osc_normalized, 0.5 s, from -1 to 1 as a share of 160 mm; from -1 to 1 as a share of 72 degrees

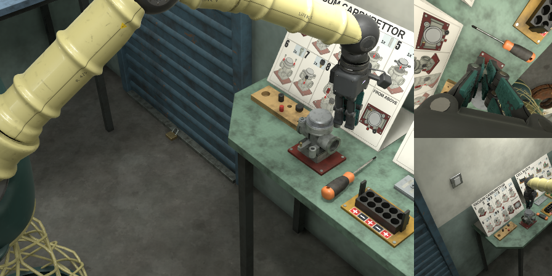R 909 -299 136, -1 1 -100, -89 -46 0, 8. Camera 175 -1190 1051, 29 70 -65, 90 -42 -5

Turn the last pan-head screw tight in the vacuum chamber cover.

[0.059, 0.050, -0.002, 0.008, 0.001, 0.471, 0.59]
